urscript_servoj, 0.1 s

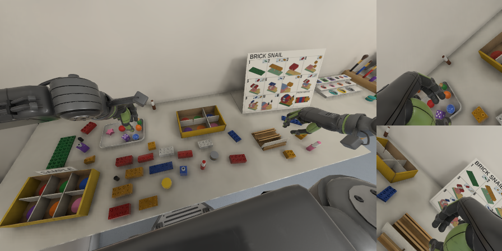R joints 78 129 -92 120 122 -30 -42, 283 -499 117, 25 4 -97, 95 20 25, 18, tips 15 30 124, 24 64 125, 7 64 125, -10 40 66, -22 39 59. L joints 106 42 -95 129 66 -82 84, 419 97 175, 0 0 -100, -99 11 0, 31, tips 15 -24 125, 24 -70 125, 6 -70 126, -10 -40 66, -21 -39 59. Torso joints 335. Base. Head -15 51. Camera 93 -21 518, 60 -16 -78, -26 -97 0
servoj([1.3593, 2.2469, -1.6075, 2.1012, 2.1361, -0.5295, -0.7308]) # right
rq_move(206) # right
set_thumb([0.015, 0.030, 0.124]) # right
set_index([0.024, 0.064, 0.125]) # right
set_middle([0.007, 0.064, 0.125]) # right
set_ring([-0.010, 0.040, 0.066]) # right
set_little([-0.022, 0.039, 0.059]) # right
servoj([1.8486, 0.7307, -1.6534, 2.2551, 1.1550, -1.4269, 1.4597]) # left
rq_move(173) # left
set_thumb([0.015, -0.024, 0.125]) # left
set_index([0.024, -0.070, 0.125]) # left
set_middle([0.006, -0.070, 0.126]) # left
set_ring([-0.010, -0.040, 0.066]) # left
set_little([-0.021, -0.039, 0.059]) # left
set_torso([0.335])
set_base([0.000, 0.000, 0.0000])
set_head([-0.2638, 0.8943])

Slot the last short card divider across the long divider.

servoj([1.3371, 2.3196, -1.6685, 2.1109, 2.1110, -0.4173, -0.6705]) # right
rq_move(207) # right
set_index([0.024, 0.063, 0.125]) # right
set_little([-0.021, 0.039, 0.059]) # right
servoj([1.8479, 0.7305, -1.6539, 2.2545, 1.1531, -1.4265, 1.4600]) # left
